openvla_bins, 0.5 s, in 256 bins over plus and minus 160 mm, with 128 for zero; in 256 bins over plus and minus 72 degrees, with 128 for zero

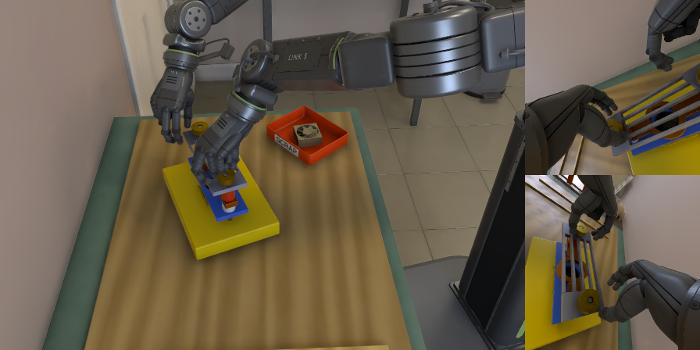R -151 -83 1007, 2 75 66, -34 63 -70, 38, tips 10 14 105, 20 65 105, 5 65 105, -9 34 55, -18 33 50. L -75 -7 917, 3 75 66, 84 -37 39, 38, tips 13 -14 105, 20 -65 105, 5 -65 105, -8 -34 55, -18 -33 50. Base. Camera 757, -3 -75 -66

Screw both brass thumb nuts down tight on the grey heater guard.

150 125 130 128 112 114 122 129 128 128 128 128 128 128 128 128 128 128 128 128 128 128 130 130 127 127 112 115 122 128 128 128 128 128 128 128 128 128 128 128 128 128 128 128 128 128 128
